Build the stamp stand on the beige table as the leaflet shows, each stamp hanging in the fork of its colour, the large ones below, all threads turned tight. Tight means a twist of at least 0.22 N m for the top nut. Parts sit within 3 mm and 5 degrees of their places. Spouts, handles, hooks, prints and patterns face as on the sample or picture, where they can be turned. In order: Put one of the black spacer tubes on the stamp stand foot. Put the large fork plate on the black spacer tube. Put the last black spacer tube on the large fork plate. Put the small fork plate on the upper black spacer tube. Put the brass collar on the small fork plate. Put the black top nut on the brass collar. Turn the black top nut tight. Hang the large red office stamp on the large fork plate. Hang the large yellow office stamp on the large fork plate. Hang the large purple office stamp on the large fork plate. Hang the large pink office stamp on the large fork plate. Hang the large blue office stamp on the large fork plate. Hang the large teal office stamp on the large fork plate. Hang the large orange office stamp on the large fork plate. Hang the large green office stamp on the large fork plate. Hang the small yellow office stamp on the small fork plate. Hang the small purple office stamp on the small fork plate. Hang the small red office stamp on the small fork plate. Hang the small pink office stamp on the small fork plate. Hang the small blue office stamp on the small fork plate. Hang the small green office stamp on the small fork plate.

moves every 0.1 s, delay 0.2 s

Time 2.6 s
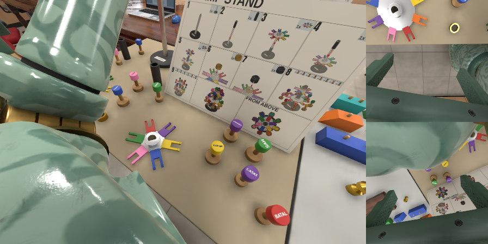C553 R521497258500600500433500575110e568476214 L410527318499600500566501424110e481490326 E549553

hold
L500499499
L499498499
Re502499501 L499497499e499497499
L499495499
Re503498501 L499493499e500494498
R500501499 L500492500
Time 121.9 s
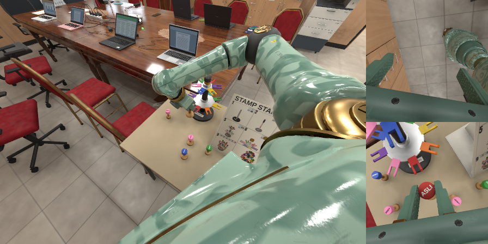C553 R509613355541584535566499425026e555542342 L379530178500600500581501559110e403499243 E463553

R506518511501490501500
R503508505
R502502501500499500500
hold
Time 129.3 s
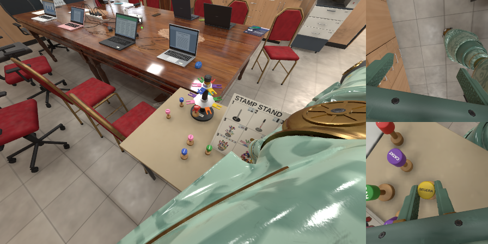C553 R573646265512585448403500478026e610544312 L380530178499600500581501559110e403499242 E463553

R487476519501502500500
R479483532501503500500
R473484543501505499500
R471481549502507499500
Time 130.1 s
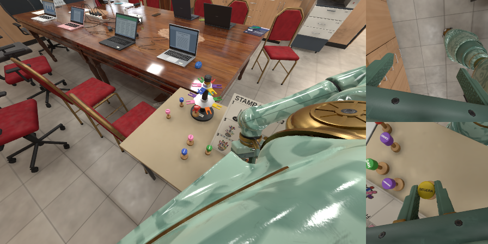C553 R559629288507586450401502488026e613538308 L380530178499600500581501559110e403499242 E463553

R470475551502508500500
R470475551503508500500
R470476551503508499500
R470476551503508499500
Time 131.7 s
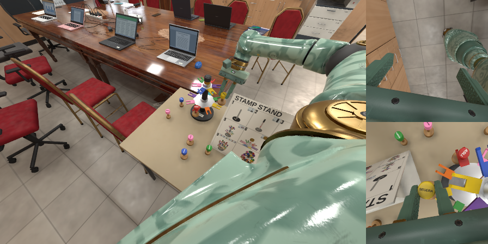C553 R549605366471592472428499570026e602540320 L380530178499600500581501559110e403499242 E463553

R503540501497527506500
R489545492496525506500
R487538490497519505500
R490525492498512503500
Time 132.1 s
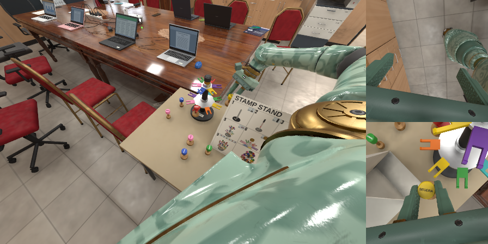C553 R559616372455588485464498593026e606540317 L380530178499600500581501559110e403499242 E463553

R495512496499505502500
hold
R499500499500500500500
hold
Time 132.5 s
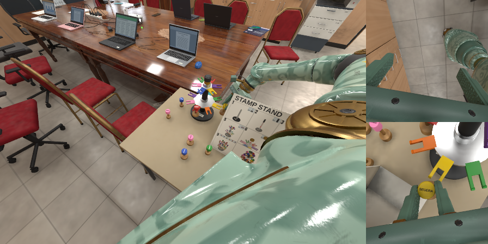C553 R555628369448585492484500599026e606542317 L380530178499600500581501559110e403499242 E463553

hold
hold
hold
R493500504
R487500508
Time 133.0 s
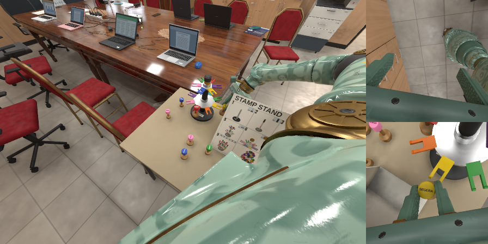C553 R555628369448585492484500599026e606542317 L380530178499600500581501559110e403499242 E463553

R484501510
R485501510
R489502508
R493502505
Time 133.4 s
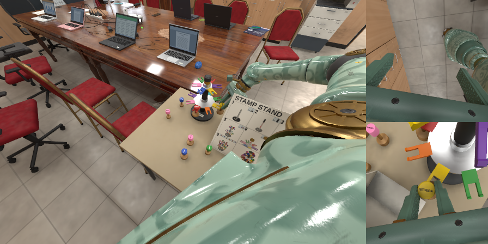C553 R550628372448585491484500599026e603544319 L380530178499600500581501559110e403499242 E463553

R497504502e495500505
R499504500
R500502500
hold
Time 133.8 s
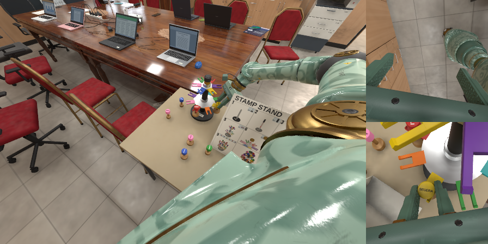C553 R547630374448585491484500599026e600545322 L380530178499600500581501559110e403499242 E463553

hold
R500500500500500500514
hold
hold
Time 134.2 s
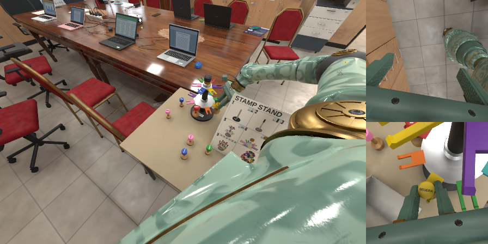C553 R547630375448585492484500599026e600545322 L380530178499600500581501559110e403499242 E463553

R501501499
R502499499
R504495500
R508486501
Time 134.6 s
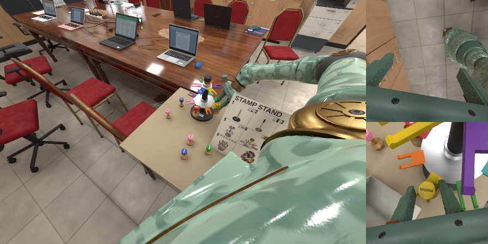C553 R547630375448585491484500599040e600545322 L380530178499600500581501559110e403499242 E463553

R513477502500500500503
R519466502500500500505
R524456501
R526450501500500500503
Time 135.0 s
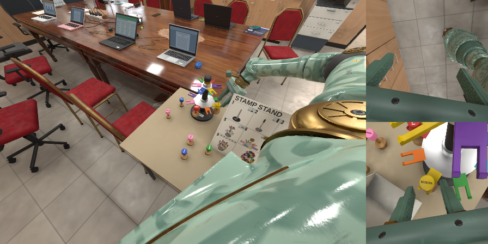C553 R551623375448585492484500599045e602543320 L380530178499600500581501559110e403499242 E463553

R528446501
R529445501
R529445500
R522452494499498500500
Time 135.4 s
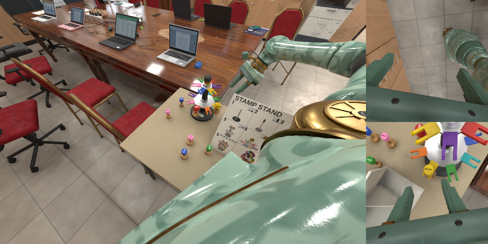C553 R563602376448585492484499599048e609537313 L380530178499600500581501559110e403499242 E463553

R510464484500494499500
R495480471501490498503
R480496457501486497500e512499481
R471506449501483496500
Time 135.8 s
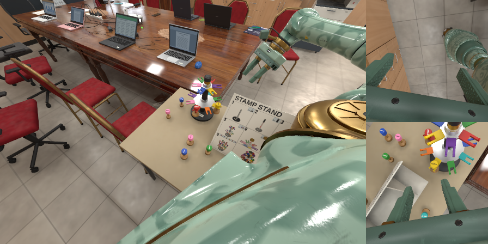C553 R570584372450586490479499598048e613534307 L380530178499600500581501559110e403499242 E463553

R467509446502481496500
R467511445502481497500
R467511444501481497500
R467510445500481498500e501501498
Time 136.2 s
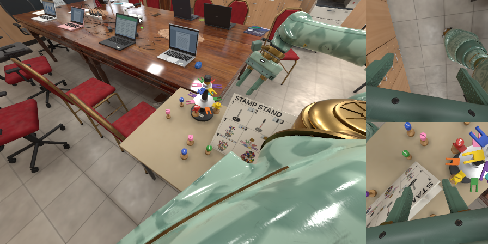C553 R558586350459589482455498589051e618533299 L380530178499600500581501559110e403499242 E463553

R466510444499481499500e499503503
R468511446499481499500e495503509
R473513447499481499500e493503512
R487517452498482499500
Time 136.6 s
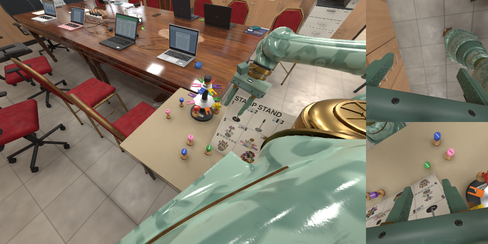C553 R544591327468591472433499574051e619533297 L380530178499600500581501559110e403499243 E463553

R507524461498483500500
R527531468498483500500
R540536473497483500500e510497478
R545537477497483500500
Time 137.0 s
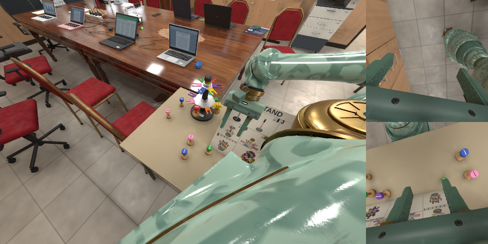C553 R543599309478591464416501554051e618532298 L380529178499600500581501559110e403499242 E463553

R547538478497483501500
R548538478497484501500
R547537479497484501500e504501488
R547536479496484501500e503504492
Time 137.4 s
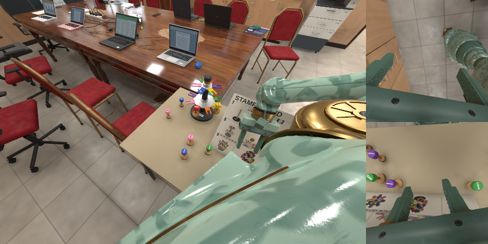C553 R562616299486589456405501532051e622531289 L380529178499600500581501559110e403499242 E463553

R546536479496484501500e501504498
R538531482497487501500e500504501
R527521488498490500500e499503504
R516512493499494500500e499501504
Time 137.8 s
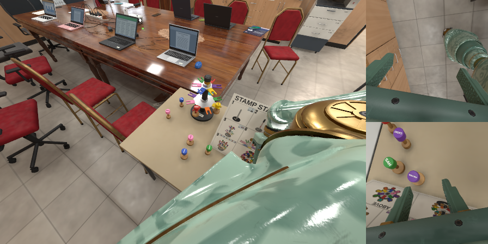C553 R581632290495586448401500510051e623532286 L380530178500600500581501559110e403499242 E463553

R507505497e499500503
Re499498503
R500499500
hold
